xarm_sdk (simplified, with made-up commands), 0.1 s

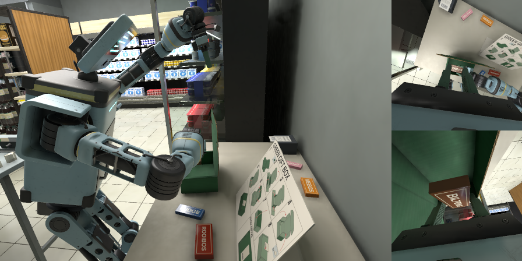R 469 31 117, 13 64 -76, -98 20 0, 57. L 573 82 535, 25 -4 -97, -16 -99 0, 25. Base. Camera 338 -903 604, 14 93 -35, 98 -18 -7
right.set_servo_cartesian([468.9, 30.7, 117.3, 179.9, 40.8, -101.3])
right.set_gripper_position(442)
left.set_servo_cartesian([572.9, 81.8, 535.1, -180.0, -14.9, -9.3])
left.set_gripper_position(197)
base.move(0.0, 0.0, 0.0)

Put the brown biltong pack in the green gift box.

right.set_servo_cartesian([475.5, 33.3, 95.8, 180.6, 40.7, -100.4])
right.set_gripper_position(365)
left.set_servo_cartesian([572.8, 81.8, 535.2, -180.0, -14.9, -9.3])
base.move(0.1, -0.2, 0.0)
